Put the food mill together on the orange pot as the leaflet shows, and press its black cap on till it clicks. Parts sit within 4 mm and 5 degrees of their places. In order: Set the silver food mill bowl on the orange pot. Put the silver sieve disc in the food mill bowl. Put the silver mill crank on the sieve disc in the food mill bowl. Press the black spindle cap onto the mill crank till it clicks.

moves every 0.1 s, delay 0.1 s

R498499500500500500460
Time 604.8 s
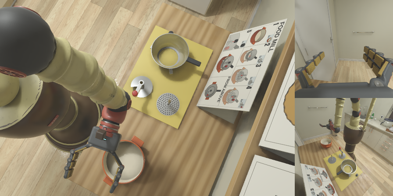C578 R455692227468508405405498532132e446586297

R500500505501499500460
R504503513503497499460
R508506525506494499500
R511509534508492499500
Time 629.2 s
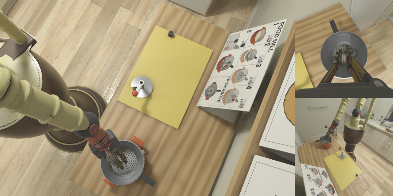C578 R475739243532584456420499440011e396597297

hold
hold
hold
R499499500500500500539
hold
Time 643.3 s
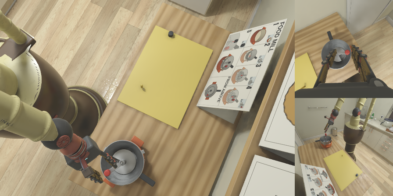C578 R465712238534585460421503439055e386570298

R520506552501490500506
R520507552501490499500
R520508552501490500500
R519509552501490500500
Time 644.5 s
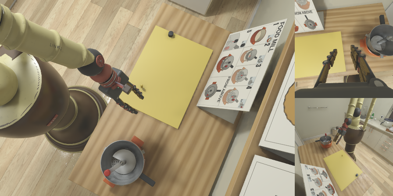C578 R490722302545586475450501413050e399577313

R518512551501490499500
R518512551501490500500
R519511552501490500500
R519512552501490500500
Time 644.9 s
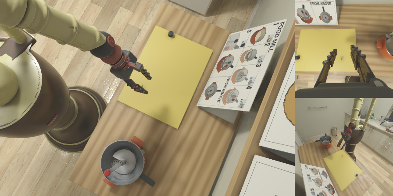C578 R499728323548586481462500408050e407583321

R519513551501490499500
R519512551501490499500
R518513551501490500500
R519513551501490500500
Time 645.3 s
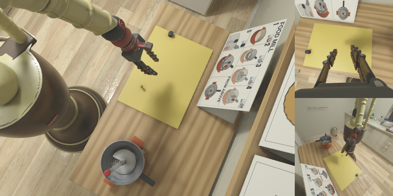C578 R508734344550586487475500403050e416589331

R519514551501490500500
R519514551500490499500
R518514550500490499500
R518515550501490499500
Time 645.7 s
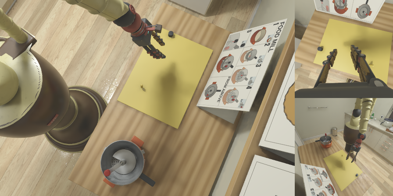C578 R516741365551586494488500401050e425596341

R518515549501490500500
R517516547501490500500
R515515541501491500500
R511514533501493499500
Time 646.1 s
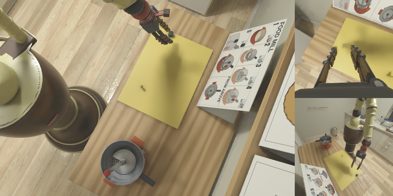C578 R524748385551586500501500400050e434604352

R507510524501495499500
R504508516501496499500
R502506509
R500504504500498500500
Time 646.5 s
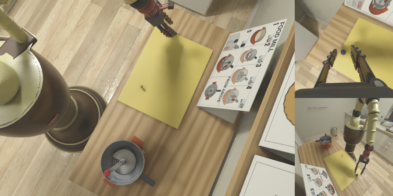C578 R528753396551586504509500400050e438610357

R499501501
hold
R498499500
hold
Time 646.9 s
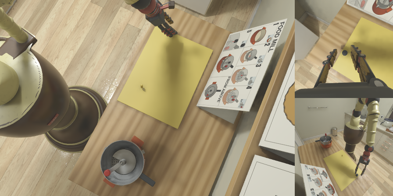C578 R529755398550586505511500401050e439612358

hold
hold
R499508499
R499517498501500499500
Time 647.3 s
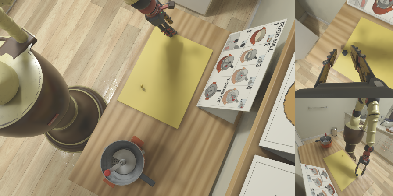C578 R529755398551586505511500401050e439612358

R498522498
R499518499
R498514499
R498509499
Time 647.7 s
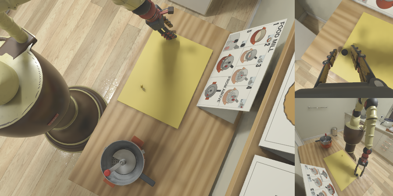C578 R529764397551586506511500401050e439620358

R498503499
hold
hold
hold
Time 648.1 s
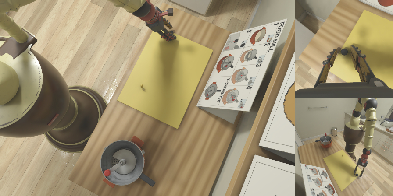C578 R529766397551586506511500401050e440622358

R498499500500500500460
R498499500500500500460
R498498500500500500460
hold
R498497499500500499460
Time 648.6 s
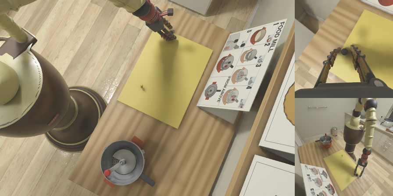C578 R529766397551586506511500401046e440622358

R498498499500500499461
hold
hold
hold
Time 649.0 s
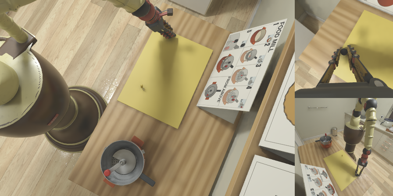C578 R529766397551586506511500401024e439623358

hold
R498497499
R497489497
R496481494
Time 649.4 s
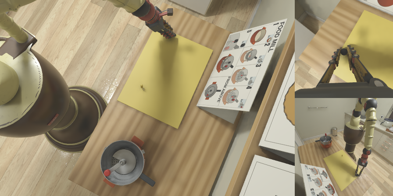C578 R529765397551586506511500401024e439622358

R492475482500500501500
R487477467499500502500
R484478457499499502500
R481480452498499503500
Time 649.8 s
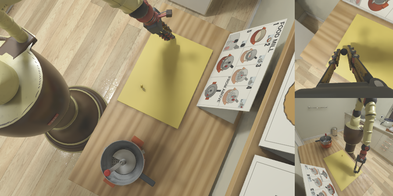C578 R526757388550586506511500401024e437614353

R480482450498500504500
R480483450498500505500
R480484449498500505500
R481484449499500505500
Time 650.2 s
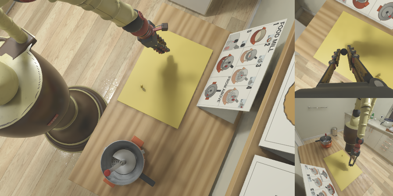C578 R519750368546589505512499401024e433602342

R480485449499500505500
R480484449499499505500
R480485449
R480486449500500502500
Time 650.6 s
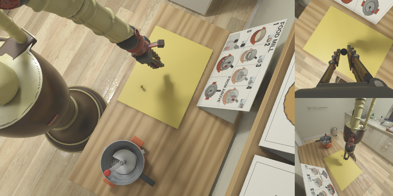C578 R511743344540592505514499401024e431588327

R479486449501500501500
R480485449
R480486449501500500500
R481487449501500499500
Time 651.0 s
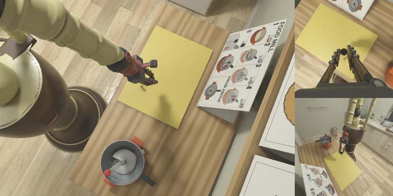C578 R504738326540592507514501401024e425584317

R480488449501499498500
R481487449
R480487450500500498500
R481487450500500497500
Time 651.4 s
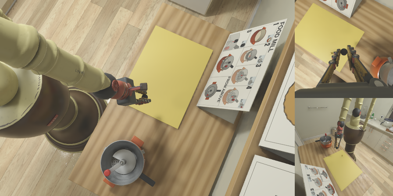C578 R496732305542590509516503401024e414580306

R481488450500500497500
R481488449500499497500
R481489449500499497500
R481489449499500497500
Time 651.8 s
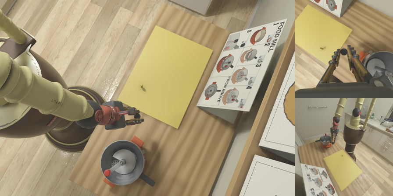C578 R489728284546588511517503401024e405578297

R481489449499500498500
R481490450499500498500
R482492450499500498500
R482493452498500499500
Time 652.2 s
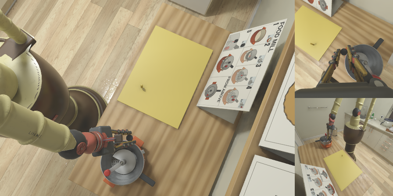C578 R481724262550586511517502402024e399577288

R484495458
R487497466499500500500
R491500476
R494501483
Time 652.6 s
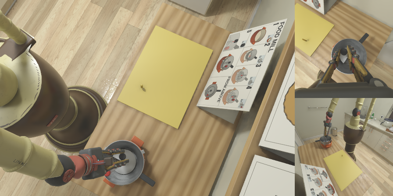C578 R475723246550586510518501402024e397577280

R495502491499500500500
R497502495
R498500498
hold
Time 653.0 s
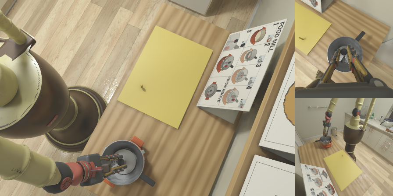C578 R474724242551586509518500402024e397578277

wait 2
R499500500
R498501499
R498502498
R498503497
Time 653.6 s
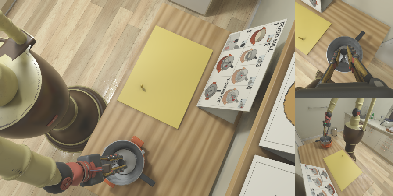C578 R474725242550586509518500402024e397579277

R497503498
R497503499
R498503500
R499504501
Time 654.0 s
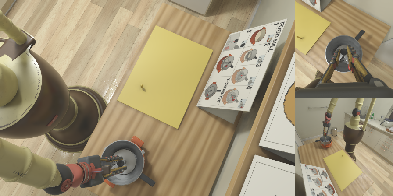C578 R474726241551586509518500402024e397580276

R499504500
R498504500
R498503500
hold
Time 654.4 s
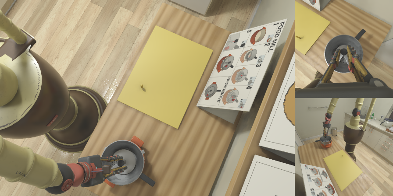C578 R474729241551586509518500402024e398582275

hold
hold
R499501501501500500500
R499504502
R499505501
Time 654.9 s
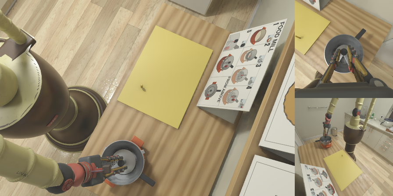C578 R474729241550586510518501402024e399582275

R499505501
R498506501
R498507502
hold
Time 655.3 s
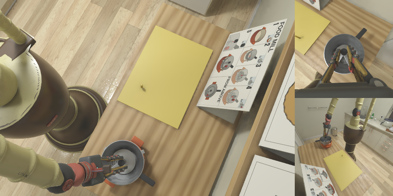C578 R474731241551585510518501402024e399583274

hold
hold
hold
R498504501501500501522
R498502501
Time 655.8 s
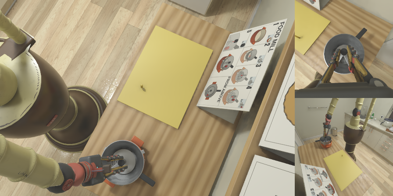C578 R474731241551585510518500402024e399584274

R498501501
R498499501
R498497501500500500500
R498495500
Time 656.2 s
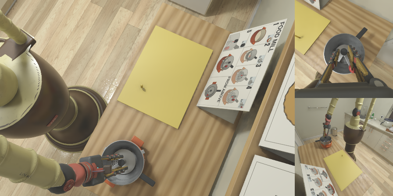C578 R474732241550586511518501402035e399583274

R499487500
R498478500
R495468500
R490463501
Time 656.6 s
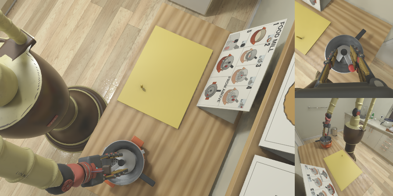C578 R474727241551586510518501402046e398580276

R480463503
R469470505
R464476505
R466480504
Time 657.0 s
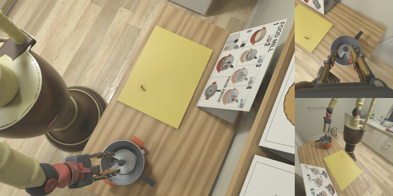C578 R466713243551586510518501402046e389570283

R473485503
R480490503
R488493502
R492496501
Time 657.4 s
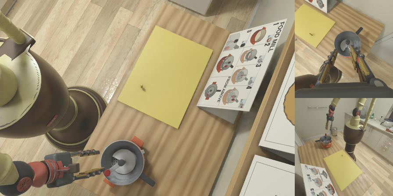C578 R455707244551585510518501402046e381565288

hold
R497498501
hold
hold
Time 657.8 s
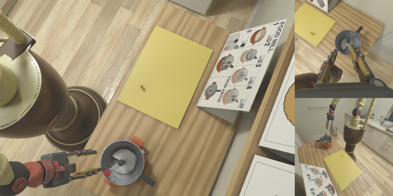C578 R453706244550586510518501402046e380564289

hold
hold
hold
hold
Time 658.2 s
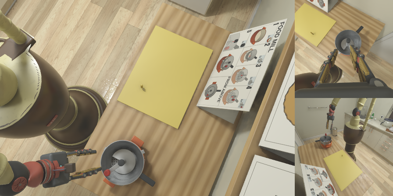C578 R453706244550586510518501402046e379564289

hold
hold
hold
hold
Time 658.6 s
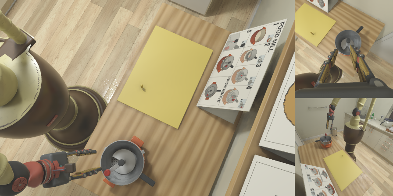C578 R453706244550586510518501402046e379564289

done
